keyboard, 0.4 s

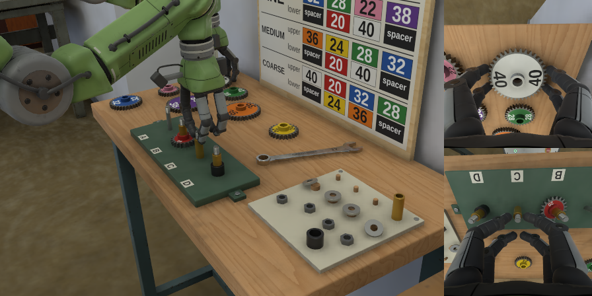R -58 398 824, 1 100 0, -48 0 88, 18, tips 19 -17 147, 18 16 147, -18 10 144, -18 -10 144. L -55 452 1258, 0 100 0, 90 0 45, 94, tips 18 54 147, 18 -56 146, -18 -56 146, -18 54 146. Base. Camera 466, -3 47 88, 100 7 0

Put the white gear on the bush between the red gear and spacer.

R> r1 z6 thumb 0 -1 0 index 0 2 0 middle 0 6 2 ring 0 -5 2 L> x19 thumb 0 -23 -3 index 0 31 -9 middle 0 31 -8 ring 0 -31 -10
